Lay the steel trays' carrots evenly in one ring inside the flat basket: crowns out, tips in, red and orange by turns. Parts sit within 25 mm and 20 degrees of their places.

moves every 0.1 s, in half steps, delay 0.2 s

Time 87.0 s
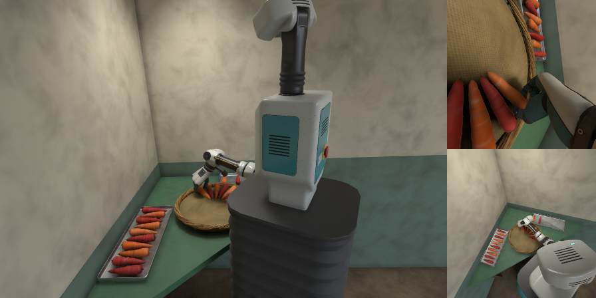C520 R456668550487591541418514444018t515524624i515570625m507545562r490543556l478542551e537618492

Rt500499500m500499506r500498504l500499504
Ri500501500r500497505l500499503
Rm499500506r500499506l501499505
R500488498m499500506l501500503
R500476498r500500504l500500503
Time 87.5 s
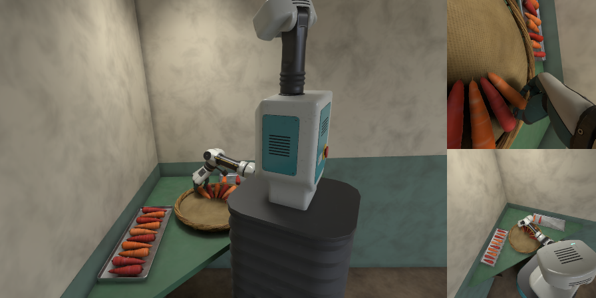C520 R457667550488591541418514444019t515523624i515571625m507544569r490540561l478540555e538618492

R510460509498506500500m500500503l500500502
R528448530492516500500m500500502r500500502
R551450557486532499500r500500501
R574470584478544499500r500500501l501500501
R589488601474554503500
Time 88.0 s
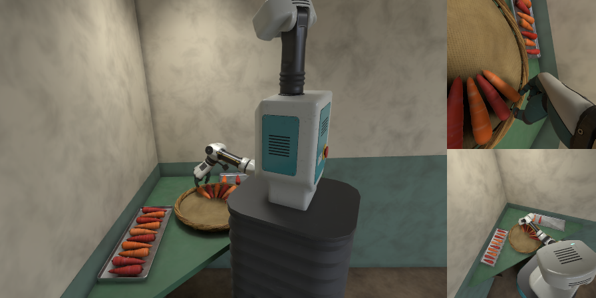C520 R462658556492592537413512453019t515523624i515572625m506543574r490541565l478540558e542617498

R595494605474556505500
R589502597478552507500l500499501
R580514586482544507500
R557524561486532505500
R530526532494518504500
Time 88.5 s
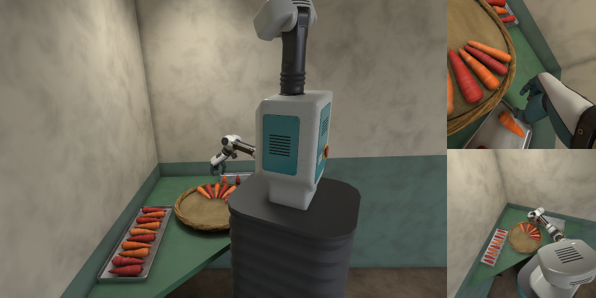C520 R486660583501599516400502497019t515523624i515572625m506543574r490540566l479539560e557608514

R512522509498508502500
R504512500
hold
hold
hold
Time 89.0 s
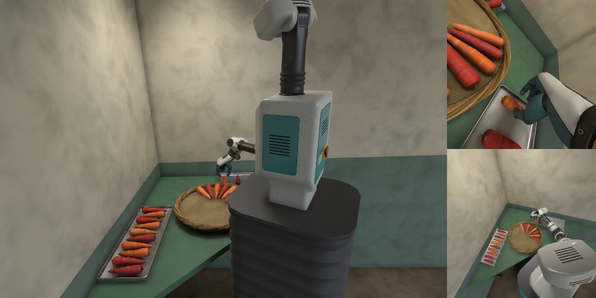C520 R489664586501599514400500503019t515523624i515572625m506543574r490540566l479539560e558606516

R502512496
R502530494500502500500
R502540494
R500538496
R500530498502500500500
R500520498t500503500i500496500
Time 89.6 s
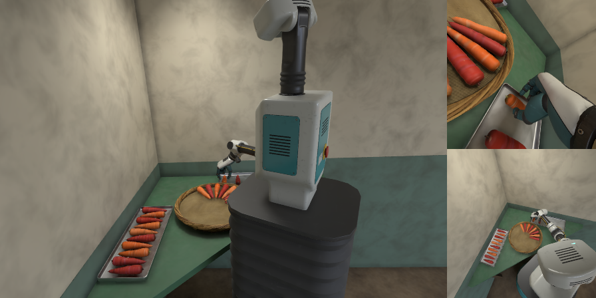C520 R489671585501599513400500504019t515523624i515572625m506543574r490540566l479539560e555607514

R500510496
Rt500503500i500496500
Rt500503500i500495500
R500496498i501496499
Rt501510498i502489497m500500498r500500497l500501498
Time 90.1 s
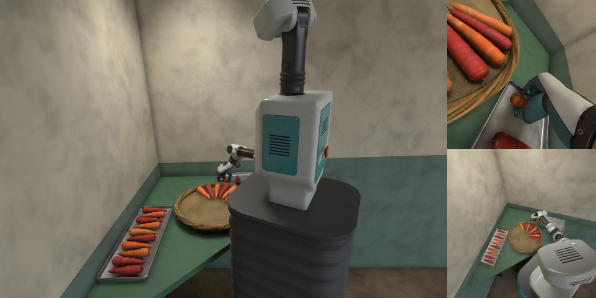C520 R489675585501599514400500504016t515525624i515569625m506543574r490540566l479539560e553607514

Rt502518495i503482495m500500497l501500497
Rt502519495i502483495m500500497r500500497l501501497
R500488496t502520494i502482494m500500497r500500497l501501497
R500476496m500500497r500500497
R502454494m500500497r500500497l500500498
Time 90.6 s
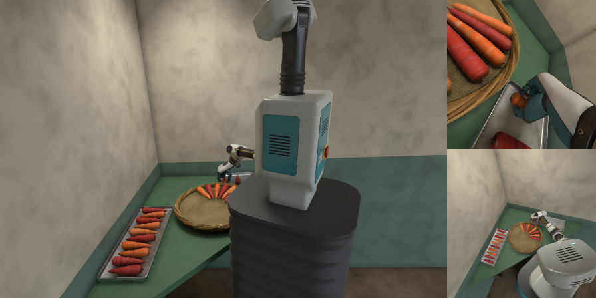C520 R489675585501599514400500504013t515527624i516566625m506543571r490540563l479540557e553607514

R503428486500498500500m500500497r500500497l500500498
R506418464500492502500
R510426430500486504500m500500497r500501497l500501498
R514448397500482506500
R515466375500478506500
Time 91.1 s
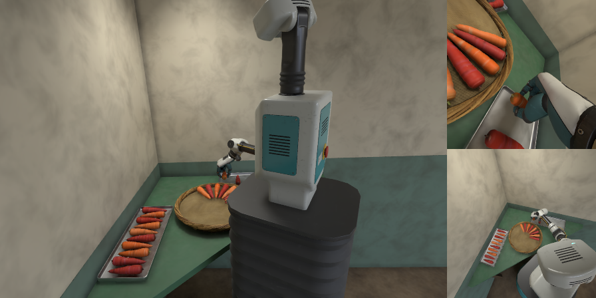C520 R490661581500599514400500500013t515527624i515566625m506543567r490540559l479540553e567607514

R517482363498474506500m500501498r499501499l500501498
R516492359498472508500
R516496359498472508500
R516498359496474508500i503482495m500501499r500501499
R515500361496474508500
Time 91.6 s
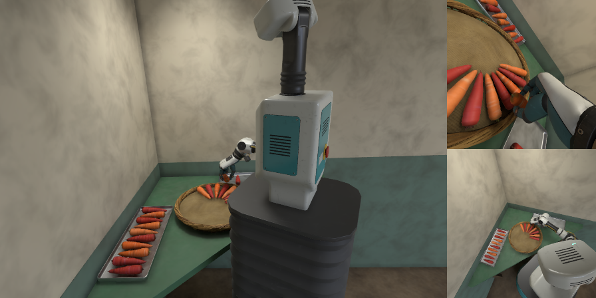C520 R493655548491599513402494479014t515527624i515566625m506544563r490542556l478542551e590607506

R516500359496474508500
R516500359496472506500
R515500363496472506500
R513502369496474506500
R510504382496478506500
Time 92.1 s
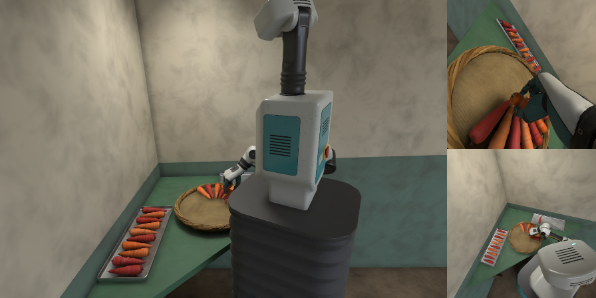C520 R498655513483598508410487458014t515527624i515567625m506545563r490543556l478542550e600611489

R507510410496484504500
R503514444498488502500
R499514472
R499508490
hold
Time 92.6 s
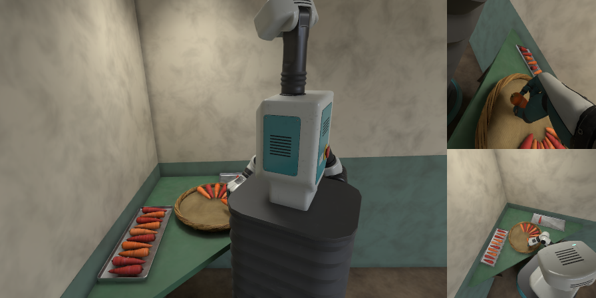C520 R501658489478598502419483444014t515527624i515567625m506545563r490543556l478542550e599618468

hold
hold
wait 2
R494498500
R492500502
hold
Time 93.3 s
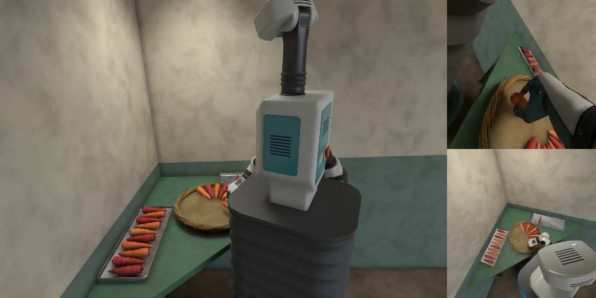C520 R501658489478598502419483444014t515527624i515567625m506545563r490543556l478542550e599618467

hold
hold
R498510498
R498522498
R498534498
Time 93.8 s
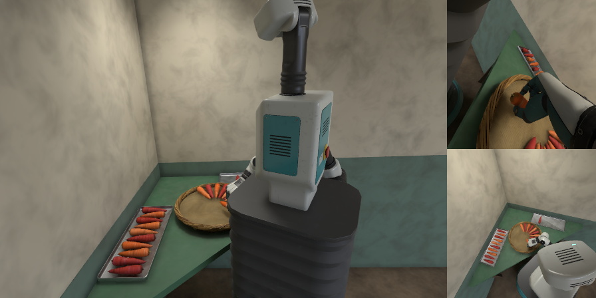C520 R500659489478598502419483444014t515527624i515567625m506545563r490543556l478542550e598618467

R498536498t502514496i502486496
R498532500t501505499i501495499
R498520500t500499500i500501500
Rt500497500i500503500
R498496498
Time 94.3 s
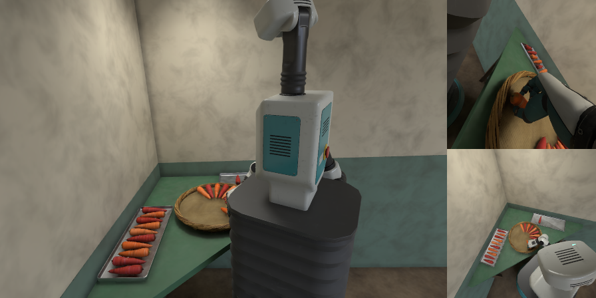C520 R500668489478598502419483444016t515526624i516568625m506545563r490543556l478542550e596620464

hold
Rt500499500m500499502r500499502l500499501
Ri500501500m500499506r500499504l500499503
Rt500499500m500498507l501498506
Rm500499507r500499506l500499504
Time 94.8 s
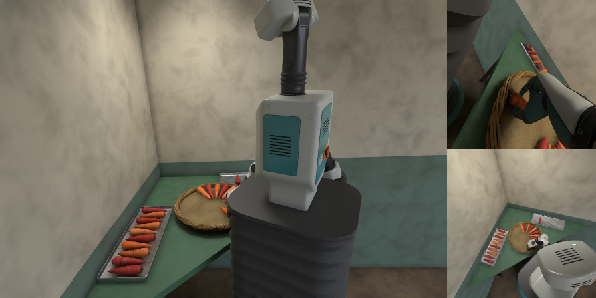C520 R500667489478598502419483444019t515524624i515570625m506544565r490542558l478541552e596620463

R496490500m500500506
R496478500m500500502r500500503l500500502
R499464512500502500500m500500502r500500502
R502452532500506498500m500500502r500500502
R504454566498512496500l500500502
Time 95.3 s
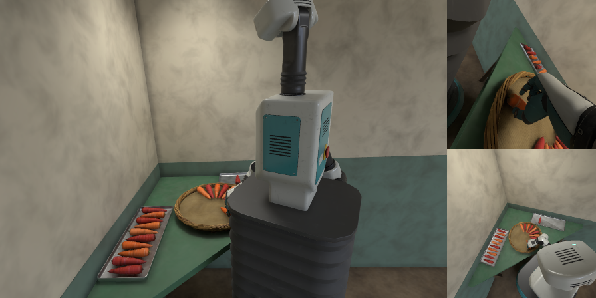C520 R500664489478598502418483445019t515523624i516571625m506543572r490541564l478540557e598619466

R507470602498518492500r500500502
R507488625498522492500
R509496633498526492500l501500501
R509498631498526492500
R509498629499524490500l501499501
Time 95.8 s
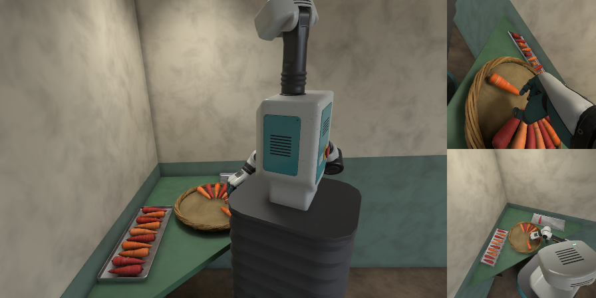C520 R503658515484599503410487459019t515523624i516571625m506543574r490541566l478540559e605603498

R509496629498524492500
R509496631498526492500
R511498631498526492500
R511498631496524492500
R511498629496524492500
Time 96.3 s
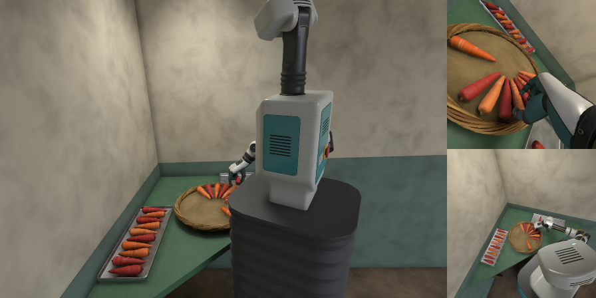C520 R506658549493600503402493480019t515523624i516571625m506543574r490541566l479539560e599593515

R509500627496524492500
R510508617496522494500
R507518591498518494500
R505526560500512496500
R503528528500506498500
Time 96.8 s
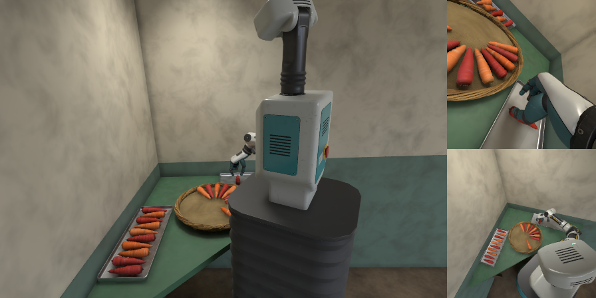C520 R509660580499600500400499500019t515523624i516571625m506543574r490541566l479539560e582597520

R502522508
hold
R500498498502500498500
hold
hold
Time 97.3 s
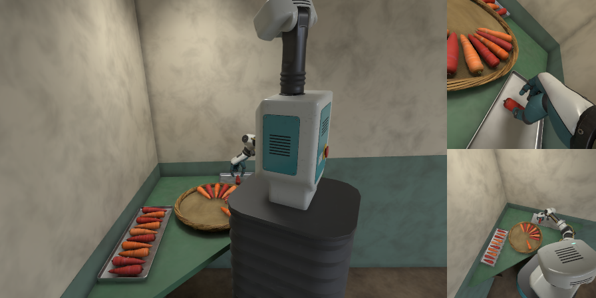C520 R509664584500600500400500503019t515523624i516571625m506543574r490541566l479539560e576599520

hold
hold
R500496496
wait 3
R500512498
R502530498
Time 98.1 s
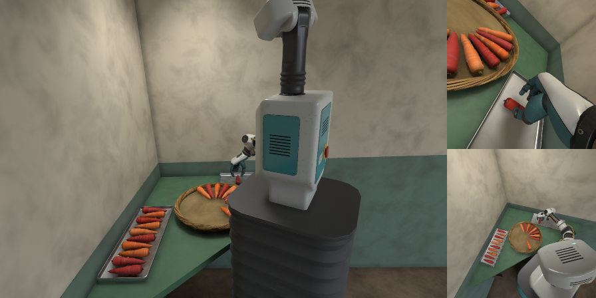C520 R509664584500600500400500503019t515523624i516571625m506543574r490541566l479539560e576599520

R500542496
R500538498
R500530498
R502520498t500503500i500496500
R500510496
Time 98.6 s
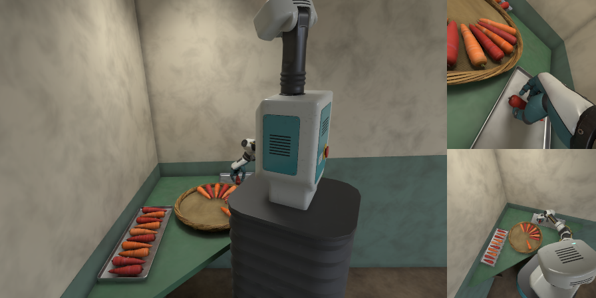C520 R510674584500600500400500503019t515523624i516571625m506543574r490541566l479539560e570602519

Rt500503500i500495500
R500496498t500499500i500498500
Rt500506499i500493498m500500499r500500499l500500499
Rt501514497i502486496m500500497r500500497l500500497
Rt501520495i502482494l501500497
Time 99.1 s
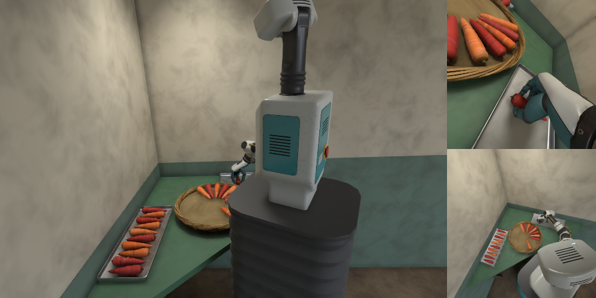C520 R510675584500600500400500503016t515525624i516567625m506543574r490541566l479539560e569603519

Rm500500497r500500497
R500488496t501520494i502482494m500500497r500500497l501501497
R500476496t502519494m500500497
R500454492500498500500m500500497r500500497
R499426484500496502500m500500497r500500497l500500498
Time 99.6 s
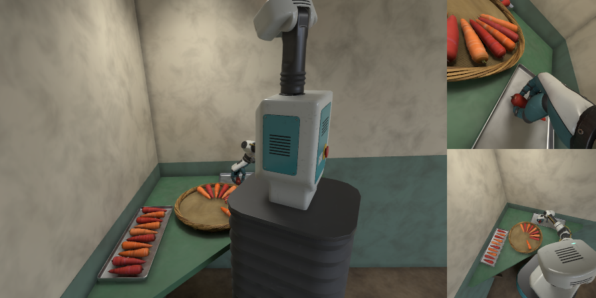C520 R510674584500600500400500503013t515527624i515566625m507543569r490541562l479540555e570602519

R500414456500486502500
R500424416500474502500m500500497r500501497l500500498
R498446380500464502500
R497468362498458502500
R498486354498456504500m500501498r499501498l500501499
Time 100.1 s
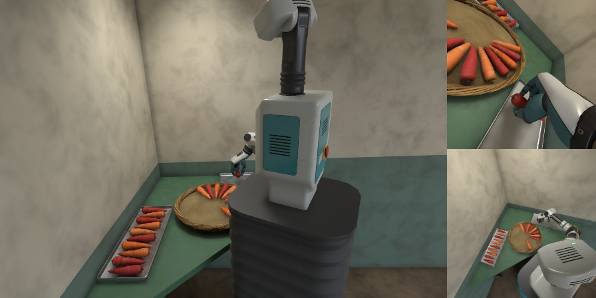C520 R510657569499600501401499486013t515527624i515566625m507543565r490541558l479540552e590593520

R498494356498456504500
R496498354498454504500
R496498356498454504500
R496500354496454504500
R496498356496454502500
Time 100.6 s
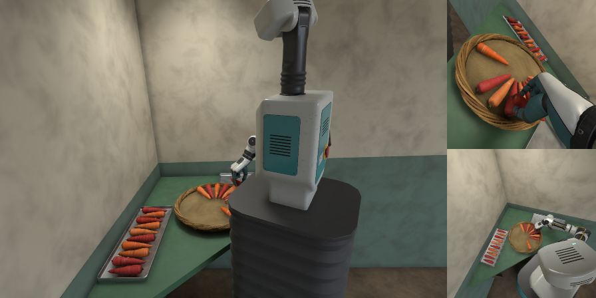C520 R509655532496600499414496449014t515527624i515566625m507544563r490542556l478541551e601590516

R495500364498458502500
R496504378498462502500
R497510408498470502500
R495514442498482500500
R495514472498492500500
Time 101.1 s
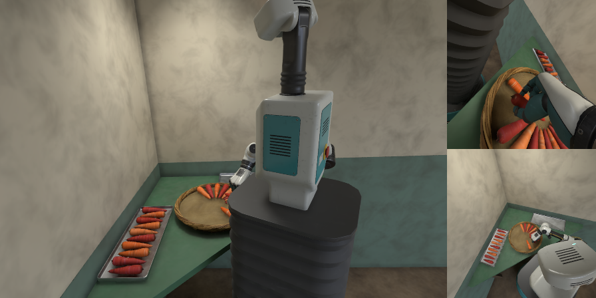C520 R509656500495600495437493423014t515527624i515566625m507544563r490542556l478541551e598609496

hold
hold
hold
hold
hold
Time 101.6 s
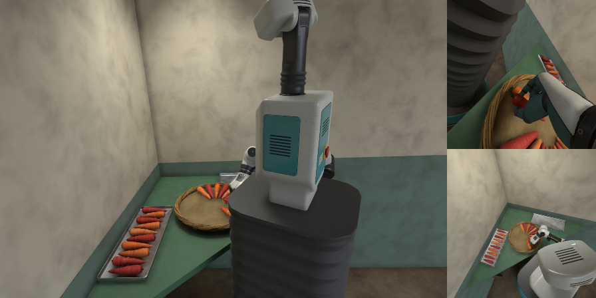C520 R509658497495600494439493421014t515527624i515566625m507544563r490542556l478541551e596613491

Rt500519495m500501499r500501499l500501499
hold
R496500500
hold
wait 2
R498508500
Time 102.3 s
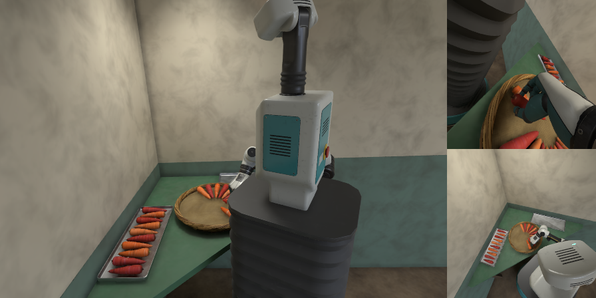C520 R509659497495600494439493421014t514527624i515566625m507545562r490543555l478542550e596613491

R498522500
R498534498
R498538498t502515496i503486496
R498530498t501505499i501495499
R498520498t500499500i500501500
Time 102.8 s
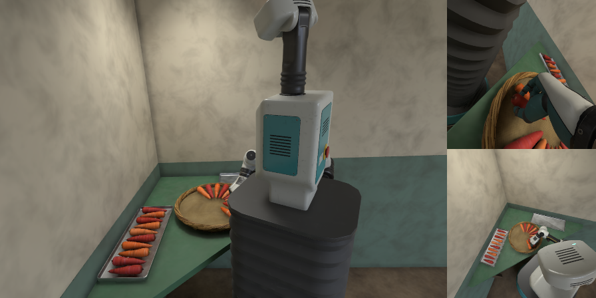C520 R509665497495600494439493421014t514527624i515566625m507545562r490543555l478542550e594616487

R498506500t500497500i499503500
R498496500
hold
Rt500499500m500499502r500499502l500499501
Ri500501500m500498506l501497503
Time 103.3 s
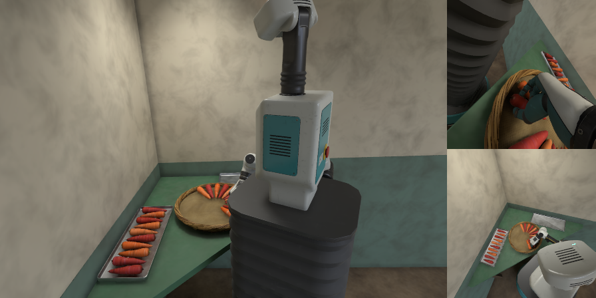C520 R508667497495600494439493421019t514524624i515569625m507545562r490543555l478542550e593617485

Rm500498507r500500505l500499504
Rt501499500m500499507r500499504l501498504
R498492498m500500506r500499507l501499505
R498484498l501499504
R498472500r500499504
